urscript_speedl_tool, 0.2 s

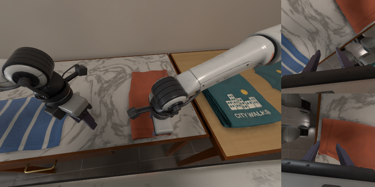R 57 446 180, -2 99 12, -13 -12 98, 63. L -209 392 167, 0 100 0, 92 0 -39, 60. Base. Head -5 52. Camera 685, 0 79 62, 100 0 0

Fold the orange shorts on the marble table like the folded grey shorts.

speedl(in_tool([0.016, -0.026, 0.096, 0.00, 0.00, 0.00]), a=5) # right
rq_move(130) # right
speedl(in_tool([0.000, 0.000, 0.000, 0.00, 0.00, 0.00]), a=5) # left
rq_move(135) # left
set_base([0.000, 0.000, 0.00])
set_head([0.00, 0.00])
